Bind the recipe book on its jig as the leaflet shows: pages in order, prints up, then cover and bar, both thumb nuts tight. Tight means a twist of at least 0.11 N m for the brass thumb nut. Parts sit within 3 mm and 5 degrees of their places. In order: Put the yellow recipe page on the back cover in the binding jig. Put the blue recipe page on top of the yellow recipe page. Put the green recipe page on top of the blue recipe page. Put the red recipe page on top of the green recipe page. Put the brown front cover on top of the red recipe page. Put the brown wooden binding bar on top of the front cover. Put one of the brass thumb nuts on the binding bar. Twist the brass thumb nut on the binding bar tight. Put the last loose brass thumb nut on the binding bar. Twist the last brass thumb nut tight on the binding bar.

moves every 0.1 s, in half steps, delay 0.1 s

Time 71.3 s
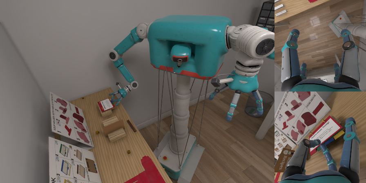C536 R427694493415529456527596512004t500491622i586500617m500509622r414500616e444616539 L572596348500600500419500559126t500573623i573500623m500427623r427500623e640563357

Rt500499501i507500494r493500494
R500490500500502500500t500497501i504500496m500503500r496500496
R500462496499506494500e482474500
R501434488495514487500t500498500i503500497m500502500r497500497e471452504
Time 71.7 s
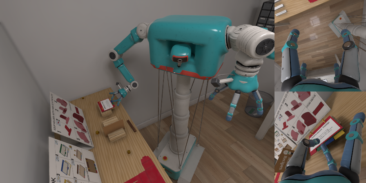C536 R427693493414530457527596512009t500489623i593500611m500511623r407500611e442614540 L572596348501600500419500559126t500573623i573500623m500427623r427500623e640564357

R504430478492524477500i503500497r497500497
R505440466491532471500
R505452454489536467500
R509462443488536465500r494500495
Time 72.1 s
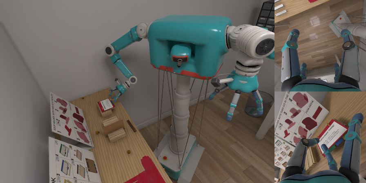C536 R427680488414543472545589499012t500487623i592500612m500513623r408500612e437605539 L572596348501600500419500559126t500573623i573500623m500427623r427500623e640563357

R511470431488536464500
R513476421488536464500r497500497
R513482409488536464500r498500498
R516488401489536463500
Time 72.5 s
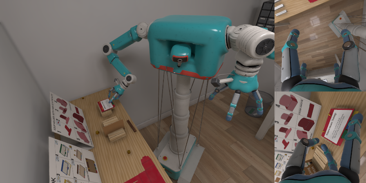C536 R430675472423563488564573476012t500487623i592500612m500513623r405500610e435606529 L572596348501600500419500559126t500573623i573500623m500427623r427500623e640563357

R516492399489538463500r498500498
R516494397490538464500r497500497
R516496397490536464500e512518417
R517496400488536464500e516514419
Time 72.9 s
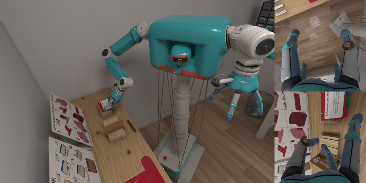C536 R433674450442581501571551451012t500487623i592500612m500513623r406500610e437611512 L572596348500600500419500559126t500573623i573500623m500427623r427500623e640563357

R515498408488536464500
R512500419488536464500
R510500429488536464500
R508502442488536464500
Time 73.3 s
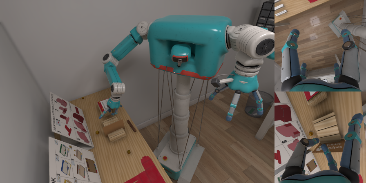C536 R436674431467594505565526429012t500487623i592500612m500513623r406500610e441614498 L572596347500600500419500559126t500573623i573500623m500427623r427500623e640563357

R505502454488536465500
R505502466489534467500
R503500476490528473500
R501500488493518483500
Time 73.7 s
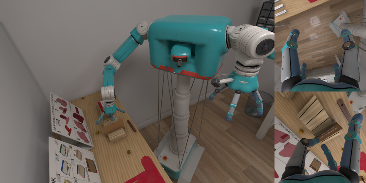C536 R438675421493600502548505412012t500487623i592500612m500513623r406500610e444615493 L572596347501600500419500559126t500573623i573500623m500427623r427500623e640563357

R502498495496508493500
hold
R501496502500500500500
hold
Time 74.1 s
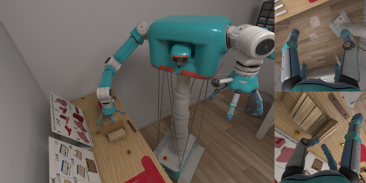C536 R438675420499600500543500410012t500487623i592500612m500513623r406500610e444616492 L572596347501600500419500559126t500573623i573500623m500427623r427500623e640563357

R499500503
R501514502
R504530503499500498500
R504536503
R502534504t500504500i504500496m500496500r498500498
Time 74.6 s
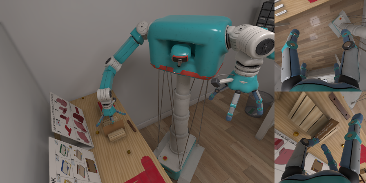C536 R438680420500600499543500410012t500487623i592500612m500513623r406500610e446617492 L572596347501600500419500559126t500573623i573500623m500427623r427500623e640563357

R502526504t500505500m500495500
R501518502t500505500m500495500
Rt500505500m500495500
R501500502t500505500m500495500
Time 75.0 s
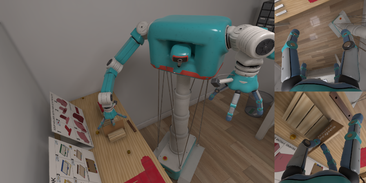C536 R438686420500600499543500410002t500492623i592500612m500508623r406500611e447619491 L572596347501600500419500559126t500573623i573500623m500427623r427500623e640563357

Rt500501499m500498499
Rt500511493i503500498m500483489r499500499
Rt500520484i501500500m500471475r501500501
Rt500526479i497500502m500465466r504500503
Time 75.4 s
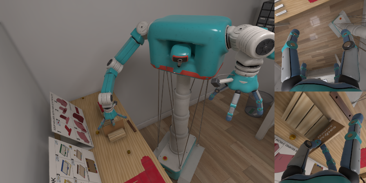C536 R438686420500600499543500410000t500495623i593500611m500505623r407500611e447619492 L572596347501600500419500559126t500573623i573500623m500427623r427500623e640563357

R503480501t500524479i494500504m500467467r505500504
R501448502t500524480i495500504m500467468r505500504
R499430503502498504500i497500502r506500504
R499436507503492510500r504500503
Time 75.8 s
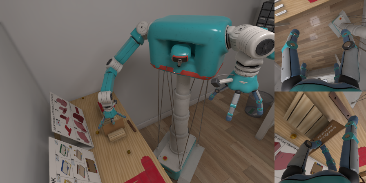C536 R438679420499600499543500410000t500496622i586500617m500505622r412500615e445616493 L572596347501600500419500559126t500573623i573500623m500427623r427500623e640563357

R499450514505482518500
R495460525510472528500i498500501r502500501
R493468538512466535500i497500502r501500500
R491476548512464536500
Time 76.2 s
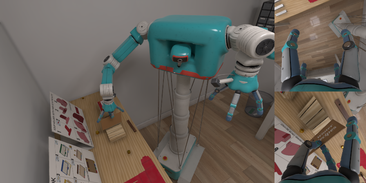C536 R437669424483598504556513418000t500496622i584500618m500505622r416500618e441612496 L572596347501600500419500559126t500573623i573500623m500427623r427500623e640563357

R489484560512464536500t500523481i497500502r503500502
R487488570513464538500i499500500r505500503
R483492584513464538500
R481496592512464536500r502500501
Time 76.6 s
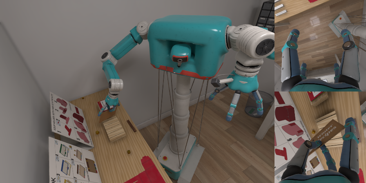C536 R434666438455589505568538438000t500496622i581500620m500505622r419500620e436608506 L572596347501600500419500559126t500573623i573500623m500427623r427500623e640563357

R479502597512464536500i497500501r501500500
R478504600512464536500
R477508603512464536500i495500502r502500501
R476512601513466538500i496500502r503500501
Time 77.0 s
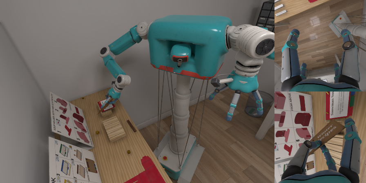C536 R429667459432573497568562461000t500496622i579500620m500505622r421500620e433603523 L572596348501600500419500559126t500573623i573500623m500427623r427500623e640563357

R478516595512466539500
R481520587511464537500
R484524576512464536500
R485530567513464538500
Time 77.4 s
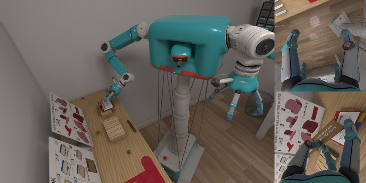C536 R424671478417553483555582485000t500496622i578500621m500505622r422500621e435601536 L572596348501600500419500559126t500573623i573500623m500427623r427500623e640563357

R488538554512464539500
R491546543511464537500
R496554531510468531500e519540497
R498562522508478523500
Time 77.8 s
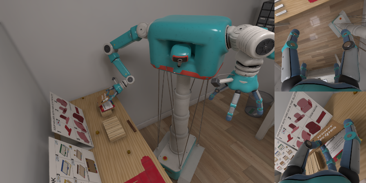C536 R421680489412531465531595506000t500496622i578500621m500505622r422500620e438607539 L572596348500600500419500559126t500573623i573500623m500427623r427500623e640563357

R498552510503486514500
R500526504
hold
hold
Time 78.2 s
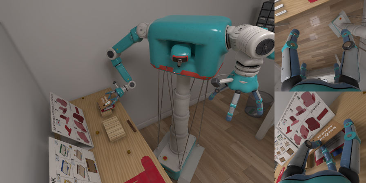C536 R421688490413524457522597510000t500496622i578500621m500505622r422500620e441613538 L572596348501600500419500559126t500573623i573500623m500427623r427500623e640563357

hold
R501500502
R501502502499502503500
R501504502
R501504502499500503500
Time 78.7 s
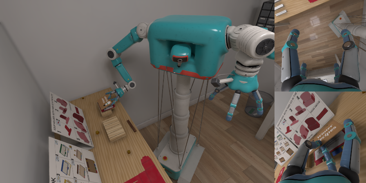C536 R421689490412523458521597510000t500496622i578500621m500505622r422500620e442614538 L572596348501600500419500559126t500573623i573500623m500427623r427500623e640563357

R500504500499500503500
R502506499
R502504499
R501504502
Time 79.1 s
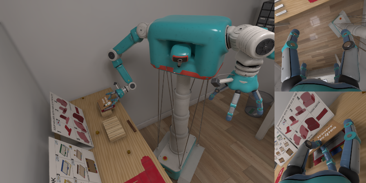C536 R421691490412522458520598509000t500496622i578500621m500505622r422500620e443616537 L572596348501600500419500559126t500573623i573500623m500427623r427500623e640563357

R501504502
R500502500
hold
hold
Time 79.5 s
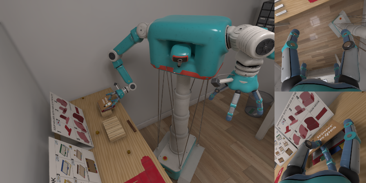C536 R421692490412522458520598509000t500496622i578500621m500505622r422500620e443616537 L572596348501600500419500559126t500573623i573500623m500427623r427500623e640563357

R498498501503500494500
R497498499505500488500t500518487i498500501m500472477r502500501
R497498499504500491500t500507496i499500500m500489494r501500500
Rt500499500i499500500m500501500r500500501
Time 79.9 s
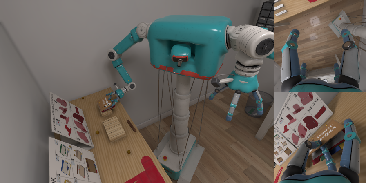C536 R421692490413527459525596512000t500496622i578500621m500505622r422500620e442614537 L572596348500600500419500559126t500573623i573500623m500427623r427500623e640563357

Rt500498500i499500500m500502500r500500501
Rt500497499i500500501m500503499r501500500
Ri499500501r499500499
Ri499500501
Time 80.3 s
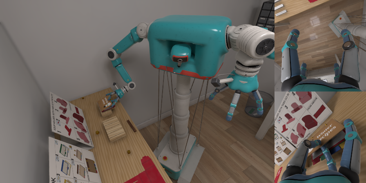C536 R420692490413528459526596512001t500493622i579500620m500508622r421500620e442614537 L572596348500600500419500559126t500573623i573500623m500427623r427500623e640563357

Ri499500500r501500500
Ri499500500r502500501
R503498501
R505498502
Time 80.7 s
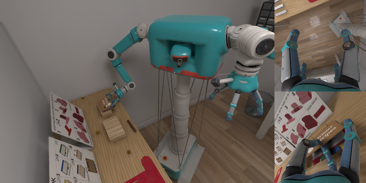C536 R420692490413528459525596512003t500492621i578500621m500509622r421500620e442614537 L572596348501600500419500559126t500573623i573500623m500427623r427500623e640563357

R509498504r502500501
R511502508
R514506509r501500500
R515508508
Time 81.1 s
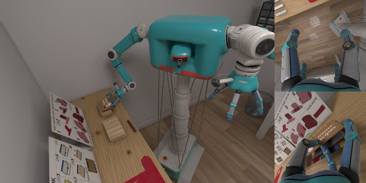C536 R422693491413528459525596512003t500492621i578500621m500509622r422500621e443615538 L572596348501600500419500559126t500573623i573500623m500427623r427500623e640563357

R515506508
R515502508
R514500509t500500501i504500498m500500501r495500498
R513498507t500499501i508500496m500501501r493500496
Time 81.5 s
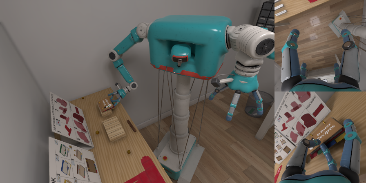C536 R425694492413528459525596512003t500492621i578500621m500509622r422500620e444617538 L572596348501600500419500559126t500573623i573500623m500427623r427500623e640563357

Rt500498501i513500493r490500494
R503498501t500498501i512500492r490500494
Ri510500493r492500495
Ri506500495m500501501r493500495
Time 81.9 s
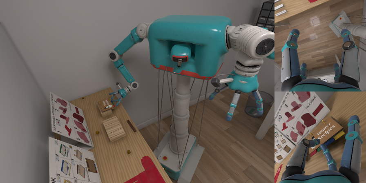C536 R426694493413528459525596512006t500490623i590500613m500510623r411500614e444617539 L572596348500600500419500559126t500573623i573500623m500427623r427500623e640563357

R501494502t500495500i504500496m500505500r494500495
R501482502t500490500m500510500
R500470500
R502468495502500495500
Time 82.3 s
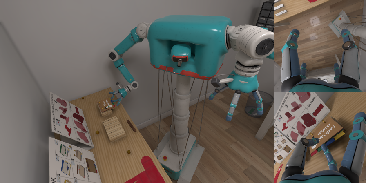C536 R426692493413528459526596512018t500483623i595500609m500515623r405500609e443615540 L572596348501600500419500559126t500573623i573500623m500427623r427500623e640563357

R506474490507500487500
R510482481512500480500e475464491
R517486468516500471500
R524492456518500466500
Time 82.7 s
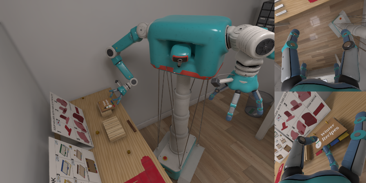C536 R428688490417541461536591518026t500480623i596500608m500520623r404500609e438607538 L572596348501600500419500559126t500573623i573500623m500427623r427500623e640564357

R530496446518498466500
R538500435518498466500
R544504425520498465500
R549506413520498465500
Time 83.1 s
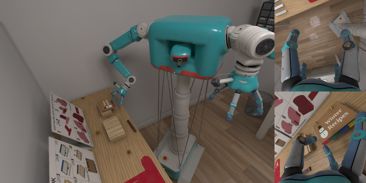C536 R435688477432565467558576529026t500480623i596500608m500520623r404500609e435604530 L572596348500600500419500559126t500573623i573500623m500427623r427500623e640563357

R553508404518498466500
R554510401518500466500
R555510403520500465500
R553510411520498465500
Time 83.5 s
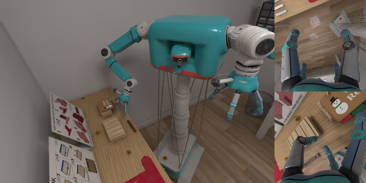C536 R447691456452584477575554539026t500480623i596500608m500520623r404500609e434606513 L572596348500600500419500559126t500573623i573500623m500427623r427500623e640563357

R547512421518498466500
R539512432518498466500
R533512442518498466500
R526510455518500466500
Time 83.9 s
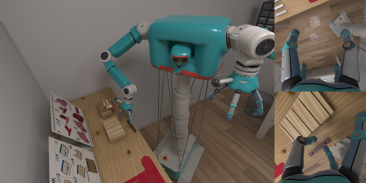C536 R457694440476596488585527545026t500480623i596500608m500520623r404500609e437607498 L572596347500600500419500559126t500573623i573500623m500427623r427500623e640563357

R520508465518500466500
R512506476513498473500
R509506486509500482500
R504502495504500491500
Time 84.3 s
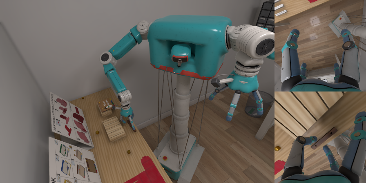C536 R461697433497600499588503548026t500480623i596500608m500520623r404500609e439607491 L572596347501600500419500559126t500573623i573500623m500427623r427500623e640563357

hold
hold
hold
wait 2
R502498504
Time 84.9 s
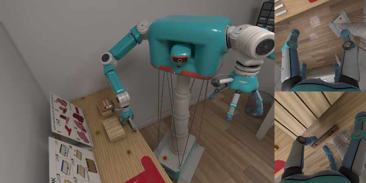C536 R461697432500600500588500548026t500480623i596500608m500520623r404500609e439607491 L572596347501600500419500559126t500573623i573500623m500427623r427500623e640563357

hold
hold
hold
R507510505
R516524509
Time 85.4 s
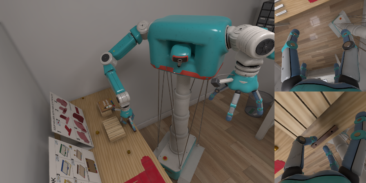C536 R461697432500600500588500548026t500480623i596500608m500520623r404500609e440608491 L572596347501600500419500559126t500573623i573500623m500427623r427500623e640563357

R519536510
R516538509499500503500
R513534507
R506528503t500504500i501500500m500496500
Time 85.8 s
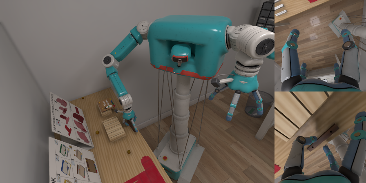C536 R465705434499600500588501548026t500480623i596500608m500520623r404500609e443613490 L572596347501600500419500559126t500573623i573500623m500427623r427500623e640563357

R501518502
R500508500t500504500m500495500
Rt500504500m500495500
R501500502t500504500m500496500
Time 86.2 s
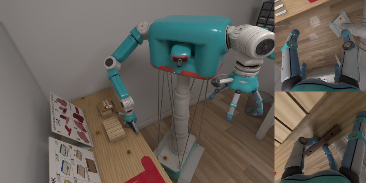C536 R465709434499600500588501548018t500484623i597500608m500516623r404500609e444615490 L572596348500600500419500559126t500573623i573500623m500427623r427500623e640563357

Rt500504500m500495500
Rt500502499m500496498
R501498502t500506496i498500502m500490494r502500502
R501488502t500510494i495500505m500484491r505500504
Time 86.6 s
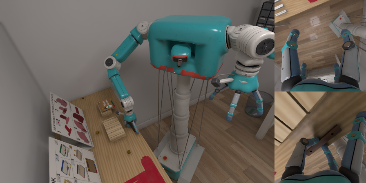C536 R465709434499600500588501548015t500486623i597500608m500514623r404500609e444614490 L572596348500600500419500559126t500573623i573500623m500427623r427500623e640564357

R499476503t500511494i493500505
R492468506i494500505r505500504e480476506
R483466516i495500504r505500504
R468466530500502500500i494500504r506500504
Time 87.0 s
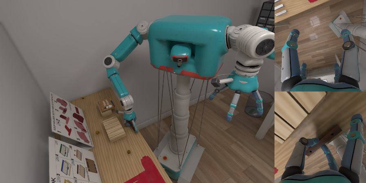C536 R464704435499600500588501548013t500486622i590500614m500513622r410500613e441610492 L572596348501600500419500559126t500573623i573500623m500427623r427500623e640564357

R453468543r506500504
R436470559r506500504
R424470570499502498500i495500503r506500503
R416470576i494500503r506500503
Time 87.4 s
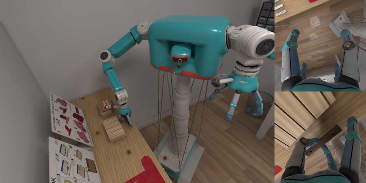C536 R452698446499600500588501547013t500486622i584500618m500513622r416500618e433602505 L572596347500600500419500559126t500573623i573500623m500427623r427500623e640564357

R415472579502502499500r506500503
R415472579
R413472580500502500500i496500502r504500502
R415474579500502500500
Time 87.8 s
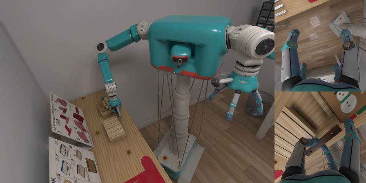C536 R434692463499600500589501545013t500486622i578500620m500513622r422500621e429592521 L572596347501600500419500559126t500573623i573500623m500427623r427500623e640564357

R419478574500502500500
R431480562500502500500
R443482551
R462484536500502500500
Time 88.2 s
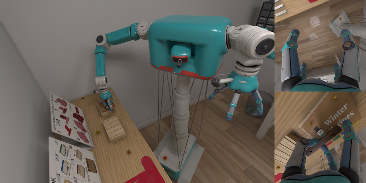C536 R418688477499600499590501544013t500486622i576500622m500513622r424500622e428585531 L572596348501600500419500559126t500573623i573500623m500427623r427500623e640564357

R478488523
R489492510
hold
hold
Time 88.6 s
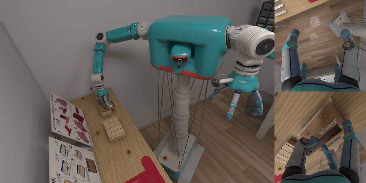C536 R413686481499600499590501543013t500486622i576500622m500513622r424500622e429583533 L572596348501600500419500559126t500573623i573500623m500427623r427500623e640564357

hold
hold
hold
R503498501
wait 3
R484502499501500502500
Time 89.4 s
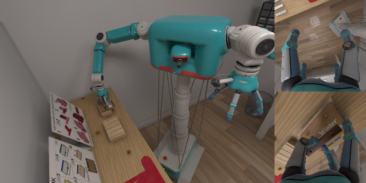C536 R414686481499600499590501543013t500486622i576500622m500513622r424500622e429583533 L572596348501600500419500559126t500573623i573500623m500427623r427500623e640564357

R468508499499502503500
R458512497499502503500
R459514499499500503500
R473514501499500503500
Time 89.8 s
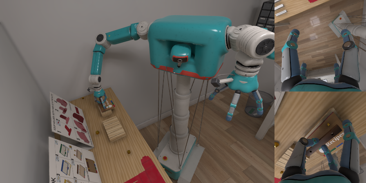C536 R405689481498600499590503543013t500486622i576500622m500513622r424500622e429586530 L572596347500600500419500559126t500573623i573500623m500427623r427500623e640564357

R488514502
R498510501
R501508502
R501506502
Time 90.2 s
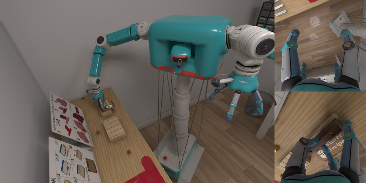C536 R404692481497600499590503543013t500486622i576500622m500513622r424500622e429589529 L572596348500600500419500559126t500573623i573500623m500427623r427500623e640564357

R501504502
hold
hold
hold
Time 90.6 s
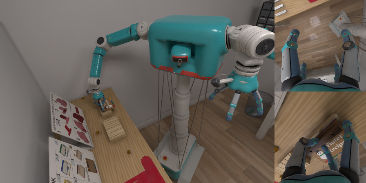C536 R404693481497600499590503543013t500486622i576500622m500513622r424500622e429589529 L572596348501600500419500559126t500573623i573500623m500427623r427500623e640564357

R501506502e500502491
R501512502499500498500
R500512500
R501510502t500508496m500490495
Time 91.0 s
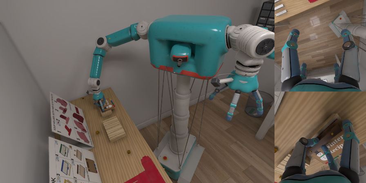C536 R404695481498600499590503543013t500486622i576500622m500513622r424500622e429591527 L572596347501600500419500559126t500573623i573500623m500427623r427500623e640563357

Rt500503499m500496499
Rt500499500m500501500
Rt500498500m500502500
Rt500497500m500504500
hold
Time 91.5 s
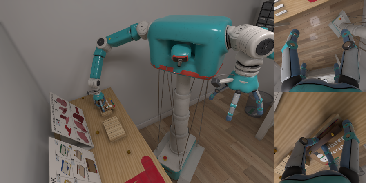C536 R404696481498600498590503543016t500484623i576500622m500514622r424500622e429591527 L572596348501600500419500559126t500573623i573500623m500427623r427500623e640563357

hold
Rm500503501
R501496502
R501478502m500503501
